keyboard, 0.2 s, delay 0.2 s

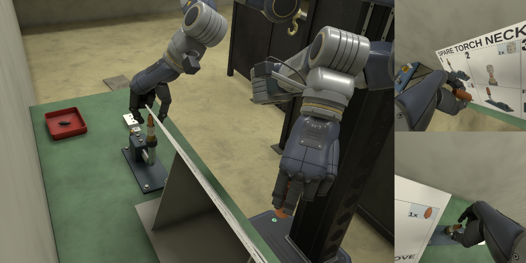R -90 421 642, 0 100 0, -100 0 -4, 13, tips 15 27 124, 15 67 125, 7 43 71, -10 40 63, -21 39 57. L 158 400 391, 0 100 0, 40 0 92, 17, tips 15 -30 124, 24 -61 126, 6 -61 125, -10 -43 56, -22 -42 51. Base. Camera 607, 2 58 82, 100 -4 0

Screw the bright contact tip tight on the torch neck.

R> q19 ring 0 0 1 little 0 0 1 L> x15
